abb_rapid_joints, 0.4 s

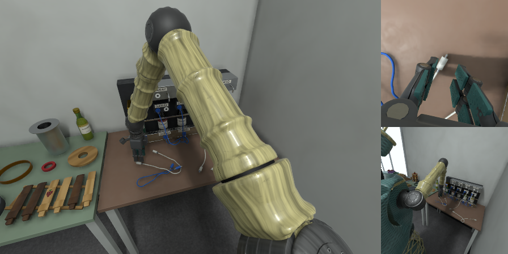R joints 123 14 5 94 -17 -27 -44, 798 -294 60, 6 6 -100, 76 -65 0, 35. Torso joints 639. Base. Head -42 37. Camera 115 -59 761, 59 -54 -60, -67 -74 0
MoveAbsJ [122.6,14.2,4.8,93.9,-17.3,-26.7,-43.8], vmax, fine, tool0;
g_MoveTo 34.5;
Set_torso [638.8];
Set_base [0.0,0.0,0.0];
Set_head [-42.1,37.0];

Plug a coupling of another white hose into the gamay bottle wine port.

MoveAbsJ [122.8,12.5,2.6,96.4,-13.8,-23.4,-37.3], vmax, fine, tool0;
g_MoveTo 30.5;
Set_head [-41.9,37.0];
